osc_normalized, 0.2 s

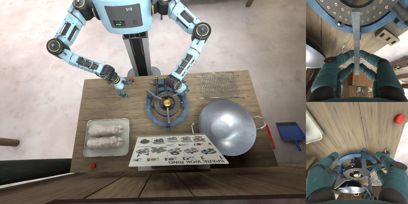R 448 -39 931, 9 33 -94, -97 26 0, 84, tips 18 -50 131, 19 50 131, -19 50 131, -19 -49 131. L 456 352 929, -23 43 -87, -87 -49 -2, 4, tips 19 10 129, 19 -11 131, -19 -10 130, -19 11 130. Base. Camera 887 175 1831, -35 -4 -93, 3 100 -5

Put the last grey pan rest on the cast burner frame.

[0.000, 0.000, 0.000, 0.000, 0.000, 0.000, -0.51, 0.000, 0.000, 0.000, 0.000, 0.000, 0.000, 0.000, 0.000, 0.000, 0.000, 0.000, 0.000, 0.001, 0.002, -0.031, -0.004, -0.014, -0.008, 1.00, 0.000, 0.000, 0.000, 0.000, 0.000, 0.000, 0.000, 0.000, 0.000, 0.000, 0.000, 0.000, 0.000, 0.000, 0.000]
